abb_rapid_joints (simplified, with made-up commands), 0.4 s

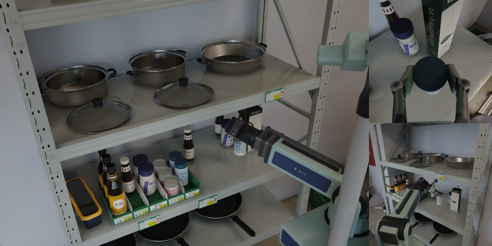R joints -24 100 13 13 -47 -77 67, 623 72 179, 59 -53 -61, -67 -74 -1, 56. Torso joints 628. Base. Camera -533 889 1075, 78 -36 -51, -44 -89 -5
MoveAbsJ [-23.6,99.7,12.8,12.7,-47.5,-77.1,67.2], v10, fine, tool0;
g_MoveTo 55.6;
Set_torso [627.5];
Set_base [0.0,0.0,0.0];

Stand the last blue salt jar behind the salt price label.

MoveAbsJ [-35.8,101.2,11.4,11.4,-45.4,-74.9,62.4], v300, fine, tool0;
g_MoveTo 45.8;
